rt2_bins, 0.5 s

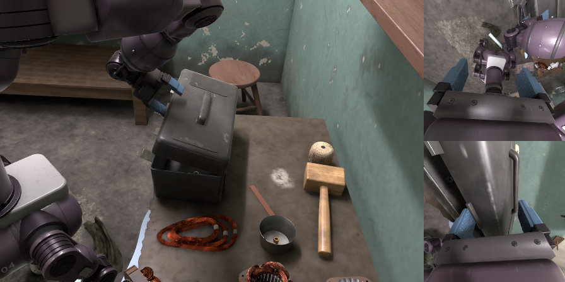R 574 -117 222, 51 -64 -57, 36 -44 82, 84. L 487 80 581, 0 0 -100, 0 -100 0, 94. Camera -26 -896 857, 55 55 -63, 73 -69 4

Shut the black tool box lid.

0 123 134 94 121 124 125 27 128 128 128 128 128 128 0
